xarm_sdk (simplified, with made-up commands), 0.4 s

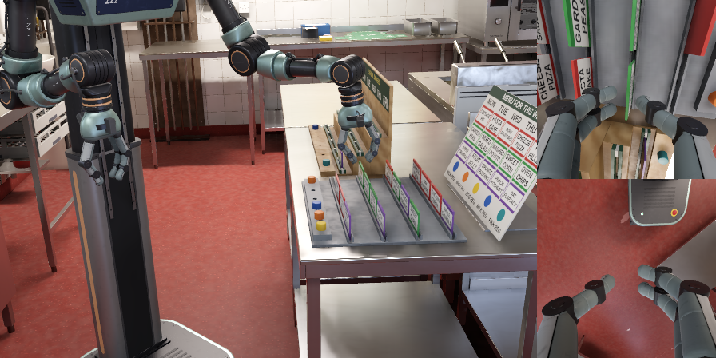R 276 -241 169, 0 0 -100, -2 100 0, 26, tips 0 -22 146, 12 21 147, -12 21 147. L 529 376 93, 12 10 -99, -73 -66 -16, 22, tips 0 20 146, 12 -19 147, -12 -19 147. Base. Camera 1352 -905 594, -63 69 -35, 75 66 -4
right.set_servo_cartesian([276.2, -240.7, 168.9, 179.8, -0.1, -179.0])
right.set_gripper_position(175)
right.move_thumb(0.0, -22.0, 145.5)
right.move_index(11.5, 21.0, 146.5)
right.move_middle(-11.5, 21.0, 146.5)
left.set_servo_cartesian([528.5, 375.6, 92.9, -170.9, -0.2, -47.9])
left.set_gripper_position(147)
left.move_thumb(0.0, 19.8, 145.9)
left.move_index(11.5, -19.1, 146.6)
left.move_middle(-11.5, -19.1, 146.7)
base.move(0.0, 0.0, 0.0)

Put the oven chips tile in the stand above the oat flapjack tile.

right.set_servo_cartesian([276.5, -240.8, 168.8, 179.8, -0.1, -179.0])
right.set_gripper_position(174)
right.move_thumb(0.0, -22.6, 146.1)
right.move_index(11.5, 21.1, 146.2)
right.move_middle(-11.5, 21.1, 146.2)
left.set_servo_cartesian([529.8, 376.1, 78.1, -171.0, -0.2, -48.8])
left.set_gripper_position(68)
left.move_thumb(0.0, 13.8, 145.9)
left.move_index(11.5, -14.1, 146.6)
left.move_middle(-11.5, -14.1, 146.7)
